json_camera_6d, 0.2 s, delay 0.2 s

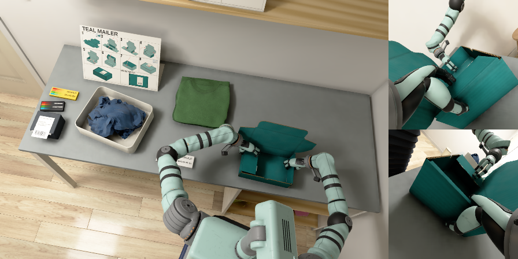R 479 195 1580, -9 41 91, -95 -32 5, 4, tips 12 31 103, 17 47 103, 3 49 104. L 269 120 1536, 21 47 86, -95 -9 29, 55, tips 13 -4 104, 18 -71 105, 4 -72 105. Base. Camera 1496, 5 -43 -90
{"right": {"position": [0.479, 0.195, 1.580], "rotation": [-0.307, 0.853, -0.421, -0.947, -0.318, 0.047], "gripper": 0.004, "thumb": [0.012, 0.031, 0.103], "index": [0.017, 0.047, 0.103], "middle": [0.003, 0.049, 0.104]}, "left": {"position": [0.269, 0.120, 1.536], "rotation": [-0.211, 0.879, -0.427, -0.954, -0.089, 0.287], "gripper": 0.055, "thumb": [0.013, -0.004, 0.104], "index": [0.018, -0.071, 0.105], "middle": [0.004, -0.072, 0.105]}, "base": [0.000, 0.000, 0.000]}

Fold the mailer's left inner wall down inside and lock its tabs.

{"right": {"position": [0.479, 0.197, 1.584], "rotation": [-0.307, 0.853, -0.422, -0.946, -0.320, 0.042], "gripper": 0.000, "thumb": [0.015, 0.049, 0.095], "index": [0.017, 0.039, 0.100], "middle": [0.003, 0.046, 0.102]}, "left": {"position": [0.264, 0.126, 1.551], "rotation": [-0.212, 0.881, -0.422, -0.977, -0.177, 0.122], "gripper": 0.045, "thumb": [0.013, -0.003, 0.105], "index": [0.018, -0.051, 0.105], "middle": [0.004, -0.069, 0.105]}, "base": [0.000, 0.000, 0.000]}
